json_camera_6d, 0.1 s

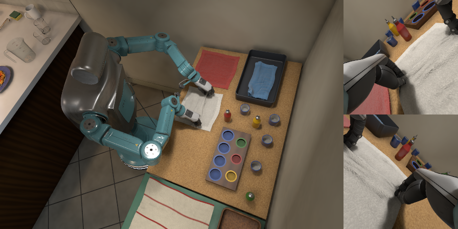R 131 42 1278, 21 43 88, 90 27 -35, 0, tips 12 50 119, 21 45 123, 4 54 122. L 205 -120 1341, 21 43 88, -90 -28 35, 0, tips 13 -44 123, 17 -59 124, 4 -58 124. Base. Camera 1984, -21 -43 -88
{"right": {"position": [0.131, 0.042, 1.278], "rotation": [0.388, -0.861, 0.328, 0.897, 0.272, -0.348], "gripper": 0.000, "thumb": [0.012, 0.050, 0.119], "index": [0.021, 0.045, 0.123], "middle": [0.004, 0.054, 0.122]}, "left": {"position": [0.205, -0.120, 1.341], "rotation": [-0.394, 0.859, -0.328, -0.895, -0.277, 0.349], "gripper": 0.000, "thumb": [0.013, -0.044, 0.123], "index": [0.017, -0.059, 0.124], "middle": [0.004, -0.058, 0.124]}, "base": [0.000, 0.000, 0.000]}

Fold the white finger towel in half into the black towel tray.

{"right": {"position": [0.131, 0.044, 1.280], "rotation": [0.388, -0.860, 0.331, 0.898, 0.272, -0.345], "gripper": 0.000, "thumb": [0.020, 0.072, 0.107], "index": [0.018, 0.025, 0.112], "middle": [0.004, 0.048, 0.120]}, "left": {"position": [0.206, -0.121, 1.343], "rotation": [-0.391, 0.860, -0.327, -0.897, -0.277, 0.344], "gripper": 0.000, "thumb": [0.020, -0.075, 0.105], "index": [0.020, -0.038, 0.115], "middle": [0.004, -0.048, 0.119]}, "base": [0.000, 0.000, 0.000]}
